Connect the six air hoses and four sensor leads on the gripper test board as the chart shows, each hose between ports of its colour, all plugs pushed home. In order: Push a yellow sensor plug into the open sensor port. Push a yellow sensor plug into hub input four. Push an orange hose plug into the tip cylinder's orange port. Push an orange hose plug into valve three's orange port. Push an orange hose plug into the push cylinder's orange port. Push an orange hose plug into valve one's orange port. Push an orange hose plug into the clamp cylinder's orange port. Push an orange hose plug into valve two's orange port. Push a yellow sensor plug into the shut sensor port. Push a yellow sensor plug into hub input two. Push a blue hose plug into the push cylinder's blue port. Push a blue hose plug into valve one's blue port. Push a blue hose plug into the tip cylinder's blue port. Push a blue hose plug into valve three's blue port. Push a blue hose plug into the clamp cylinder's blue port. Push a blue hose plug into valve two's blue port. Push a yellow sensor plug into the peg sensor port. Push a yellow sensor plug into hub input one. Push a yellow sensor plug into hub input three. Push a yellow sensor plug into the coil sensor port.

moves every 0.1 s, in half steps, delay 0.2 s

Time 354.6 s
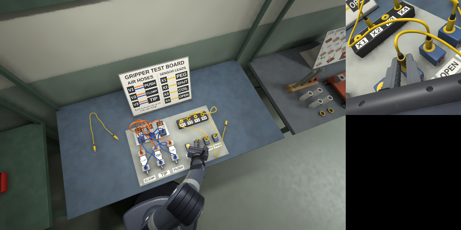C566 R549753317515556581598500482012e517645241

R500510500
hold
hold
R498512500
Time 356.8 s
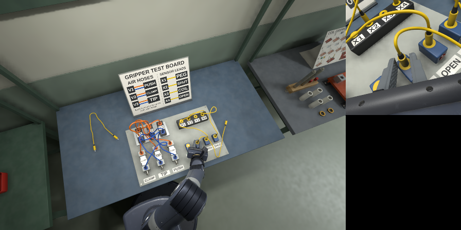C566 R549756317515556581598500482024e519647243

R492460445498500500500
R495456438496500503500
R509464450492500503500
R524476468484500502500
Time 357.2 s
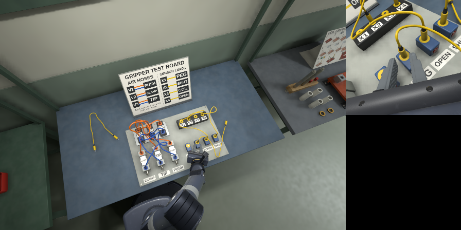C566 R548750308515557581598500482024e515643235

R528486482480500503500
R526490486482500503500
R523494489480500505500
R519494491480500505500
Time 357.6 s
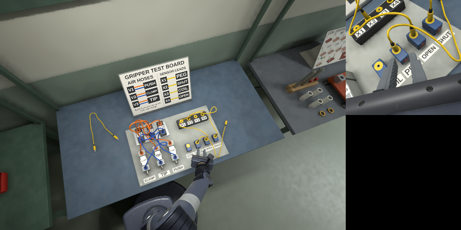C566 R553745301514566574598500482024e509639225

R519494491480500503500
R519494489478500503500
R521494489475500506500
R522494487471500506500
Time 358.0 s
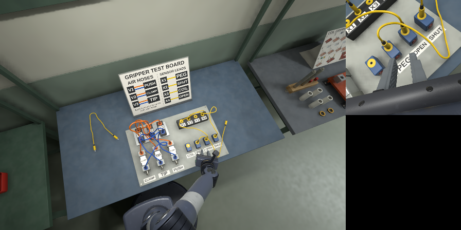C566 R557744299511576563598500482024e508638224

R530492484465500507500
R538490481457502508500
R544490482453510511500
R546490483453522511500
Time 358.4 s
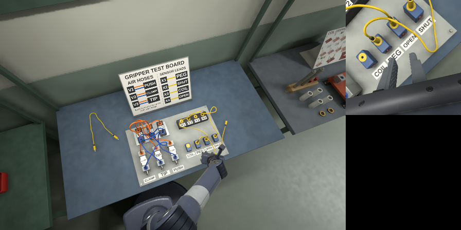C566 R563742296507590543598500482024e509639225

R537492491461538512500
R530494496467550513500
R526496500472556514500
R523496505474556516500
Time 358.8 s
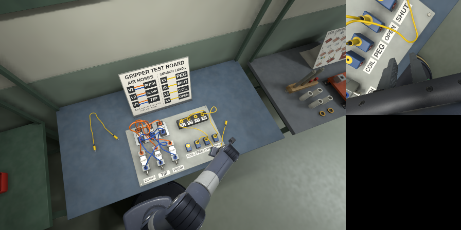C566 R572740293504599512592501461024e516642233

R519498507476556517500
R518500512479556521500
R516500516481556525500
R513500518485556524500
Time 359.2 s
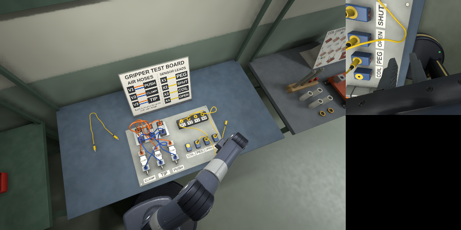C566 R577739294492599492567500426024e525649243

R509500523488556526500
R508502525490556528500
R508502527494556529500
R506502529496556531500
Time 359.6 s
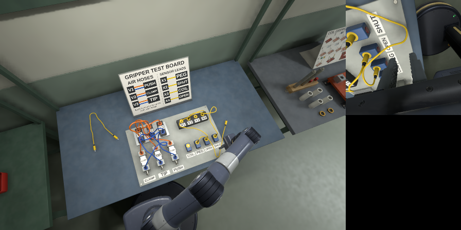C566 R580739299468594490531500405024e537660250

R504502532500556530500
R505502534504556530500
R507500535506556529500
R507502537508556527500
